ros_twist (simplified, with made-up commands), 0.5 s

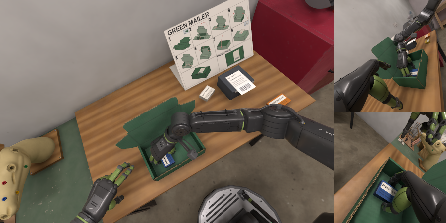R 488 88 24, 0 1 -100, 13 99 1, 55, tips 15 12 124, 23 82 126, 7 82 125, -10 40 66, -21 39 59. L 467 246 154, 24 -44 -87, -43 75 -50, 96, tips 15 12 123, 24 -105 125, 7 -106 125, -10 -41 66, -21 -40 60. Base. Camera 291 74 729, 46 -15 -88, -58 -80 -17

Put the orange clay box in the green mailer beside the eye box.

right_twist: {linear: {x: -0.007, y: -0.010, z: 0.087}, angular: {x: 0.00, y: 0.00, z: 0.00}}
right_gripper: {position: 0.055}
right_thumb: {thumb_x: 0.000, thumb_y: 0.000, thumb_z: 0.000}
right_index: {index_x: 0.000, index_y: 0.000, index_z: 0.000}
right_middle: {middle_x: 0.000, middle_y: 0.000, middle_z: 0.000}
right_ring: {ring_x: 0.000, ring_y: 0.000, ring_z: 0.000}
right_little: {little_x: 0.000, little_y: 0.000, little_z: 0.000}
left_twist: {linear: {x: 0.000, y: 0.000, z: 0.000}, angular: {x: 0.00, y: 0.00, z: 0.00}}
left_gripper: {position: 0.096}
left_thumb: {thumb_x: 0.000, thumb_y: 0.000, thumb_z: 0.000}
left_index: {index_x: 0.000, index_y: 0.000, index_z: 0.000}
left_middle: {middle_x: 0.000, middle_y: 0.000, middle_z: 0.000}
left_ring: {ring_x: 0.000, ring_y: 0.000, ring_z: 0.000}
left_little: {little_x: 0.000, little_y: 0.000, little_z: 0.000}
cmd_vel: {linear: {x: 0.000, y: 0.000}, angular: {z: 0.000}}
